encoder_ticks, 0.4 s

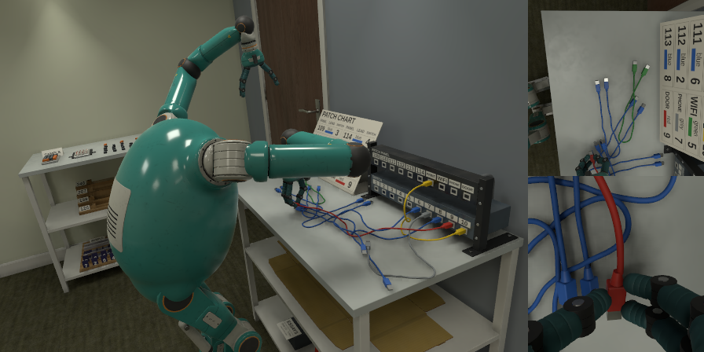R joints 91 51 -68 124 83 -91 -95, 373 -79 851, -1 2 -100, -99 -12 1, 7, tips 0 -12 144, 12 13 146, -12 11 147. L joints 147 71 -80 91 -64 111 40, 457 206 1234, 17 5 -98, 95 -27 15, 126, tips 0 75 145, 12 -74 147, -12 -74 147. Torso joints 423. Base. Camera -347 -1053 1413, 49 80 -35, 82 -56 -11
3083,2628,1278,3460,2988,1015,968,7,0,-12,144,12,13,146,-12,11,147,3717,2859,1137,3089,1322,3307,2503,126,0,75,145,12,-74,147,-12,-74,147,423,0,0,2048

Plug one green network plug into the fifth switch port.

3052,2630,1248,3558,2954,1018,927,0,0,19,125,12,-12,134,-12,-16,132,3717,2859,1137,3089,1322,3307,2503,126,0,75,145,12,-74,147,-12,-74,147,423,0,0,2048
